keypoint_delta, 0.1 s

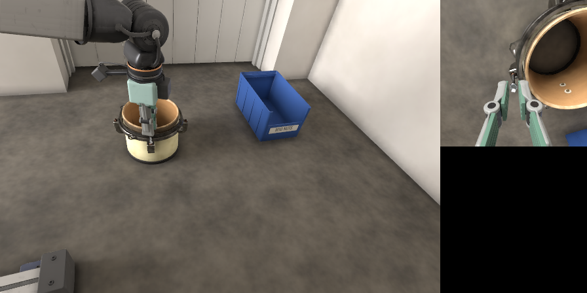R -111 402 467, 0 100 0, 8 0 100, 13. Base. Camera 555, 9 69 72, 99 -13 0

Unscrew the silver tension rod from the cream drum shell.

R500500500481500508520500492
